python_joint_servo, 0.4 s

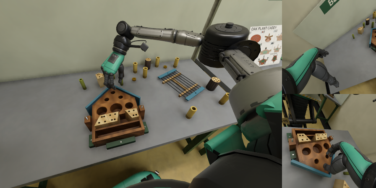R joints 96 39 -97 75 130 -81 -88, 503 -133 143, 0 0 -100, -48 88 0, 32, tips 15 24 124, 24 70 125, 6 71 125, -10 40 66, -22 39 59. L joints 109 85 -64 117 95 -91 24, 410 331 396, 0 0 -100, -99 16 0, 96, tips 15 12 123, 21 -106 124, 4 -106 125, -13 -107 122, -28 -104 102. Torso joints 272. Base. Head -28 43. Camera 114 -39 504, 58 -34 -74, -46 -88 4
right.servo_j([1.684, 0.683, -1.698, 1.304, 2.263, -1.409, -1.543])
right.gripper.move(0.032)
right.move_thumb(0.015, 0.024, 0.124)
right.move_index(0.024, 0.070, 0.125)
right.move_middle(0.006, 0.071, 0.125)
right.move_ring(-0.010, 0.040, 0.066)
right.move_little(-0.022, 0.039, 0.059)
left.servo_j([1.910, 1.478, -1.114, 2.040, 1.650, -1.588, 0.427])
left.gripper.move(0.096)
left.move_thumb(0.015, 0.012, 0.123)
left.move_index(0.021, -0.106, 0.124)
left.move_middle(0.004, -0.106, 0.125)
left.move_ring(-0.013, -0.107, 0.122)
left.move_little(-0.028, -0.104, 0.102)
torso.move(0.272)
base.move(0.000, 0.000, 0.000)
head.move(-0.486, 0.750)

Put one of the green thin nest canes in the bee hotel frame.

right.servo_j([1.675, 0.719, -1.686, 1.187, 2.227, -1.210, -1.259])
right.gripper.move(0.034)
right.move_thumb(0.014, 0.022, 0.124)
right.move_index(0.024, 0.071, 0.125)
right.move_middle(0.007, 0.071, 0.125)
right.move_ring(-0.010, 0.040, 0.067)
right.move_little(-0.021, 0.038, 0.060)
left.servo_j([1.910, 1.478, -1.113, 2.039, 1.650, -1.589, 0.427])
